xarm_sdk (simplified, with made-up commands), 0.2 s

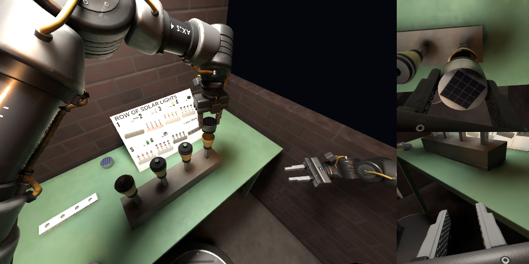R 426 -399 98, 7 95 -32, 100 -4 8, 35. L 542 -51 295, 0 1 -100, 32 -95 -1, 58. Base. Camera 131 -2 660, 70 -1 -71, -2 -100 0
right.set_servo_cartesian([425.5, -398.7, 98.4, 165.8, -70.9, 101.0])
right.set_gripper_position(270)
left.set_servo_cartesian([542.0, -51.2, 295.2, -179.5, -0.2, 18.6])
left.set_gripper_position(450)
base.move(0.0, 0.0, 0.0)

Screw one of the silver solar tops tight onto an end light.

right.set_servo_cartesian([425.6, -398.8, 98.3, 165.8, -70.9, 101.0])
left.set_servo_cartesian([542.3, -51.2, 276.1, -179.5, -0.2, 18.6])
left.set_gripper_position(374)
